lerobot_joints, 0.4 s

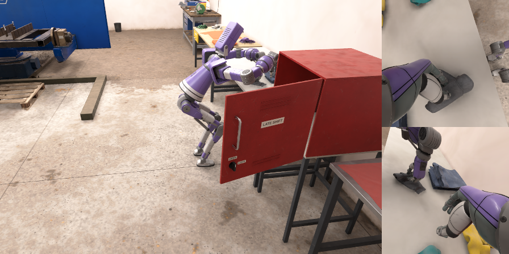R joints 146 73 -86 106 113 -69 -14, 510 -245 993, 6 7 -100, 64 76 9, 42, tips 15 18 125, 21 75 125, 4 75 126, -12 76 122. L joints 127 26 -82 97 92 -97 3, 479 65 859, -22 54 -81, -29 76 58, 6, tips 15 -40 123, 21 -60 125, 4 -61 124, -13 -58 122. Torso joints 262. Base. Camera -488 -2308 1742, 13 86 -50, 99 -15 0
{"right_j1.pos": 145.8, "right_j2.pos": 72.6, "right_j3.pos": -85.9, "right_j4.pos": 105.8, "right_j5.pos": 112.5, "right_j6.pos": -68.9, "right_j7.pos": -14.1, "right_grip.pos": 43, "right_thumb_x.pos": 14.6, "right_thumb_y.pos": 18.5, "right_thumb_z.pos": 124.6, "right_index_x.pos": 20.9, "right_index_y.pos": 75.1, "right_index_z.pos": 125.4, "right_middle_x.pos": 4.0, "right_middle_y.pos": 75.3, "right_middle_z.pos": 125.6, "right_ring_x.pos": -12.4, "right_ring_y.pos": 75.6, "right_ring_z.pos": 121.8, "left_j1.pos": 127.2, "left_j2.pos": 26.3, "left_j3.pos": -82.3, "left_j4.pos": 97.4, "left_j5.pos": 92.3, "left_j6.pos": -96.6, "left_j7.pos": 2.9, "left_grip.pos": 6, "left_thumb_x.pos": 15.3, "left_thumb_y.pos": -39.7, "left_thumb_z.pos": 123.0, "left_index_x.pos": 20.7, "left_index_y.pos": -60.0, "left_index_z.pos": 125.0, "left_middle_x.pos": 3.9, "left_middle_y.pos": -61.1, "left_middle_z.pos": 124.5, "left_ring_x.pos": -12.6, "left_ring_y.pos": -57.8, "left_ring_z.pos": 121.9, "t1.pos": 262.5, "forward.pos": 0.0, "left.pos": 0.0, "turn_left.pos": 0.0}

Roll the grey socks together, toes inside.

{"right_j1.pos": 145.8, "right_j2.pos": 72.7, "right_j3.pos": -85.9, "right_j4.pos": 105.8, "right_j5.pos": 112.6, "right_j6.pos": -68.9, "right_j7.pos": -14.2, "right_grip.pos": 44, "right_thumb_x.pos": 14.7, "right_thumb_y.pos": 18.2, "right_thumb_z.pos": 124.6, "right_index_x.pos": 20.9, "right_index_y.pos": 74.7, "right_index_z.pos": 125.4, "right_middle_x.pos": 4.1, "right_middle_y.pos": 75.4, "right_middle_z.pos": 125.6, "right_ring_x.pos": -12.4, "right_ring_y.pos": 75.3, "right_ring_z.pos": 121.7, "left_j1.pos": 130.1, "left_j2.pos": 13.9, "left_j3.pos": -89.9, "left_j4.pos": 81.0, "left_j5.pos": 94.8, "left_j6.pos": -102.6, "left_j7.pos": 5.3, "left_grip.pos": 0, "left_thumb_x.pos": 16.8, "left_thumb_y.pos": -51.4, "left_thumb_z.pos": 118.5, "left_index_x.pos": 20.5, "left_index_y.pos": -51.4, "left_index_z.pos": 122.1, "left_middle_x.pos": 4.0, "left_middle_y.pos": -58.3, "left_middle_z.pos": 123.5, "left_ring_x.pos": -12.6, "left_ring_y.pos": -56.4, "left_ring_z.pos": 121.7, "t1.pos": 262.7, "forward.pos": 0.0, "left.pos": -0.1, "turn_left.pos": 0.0}
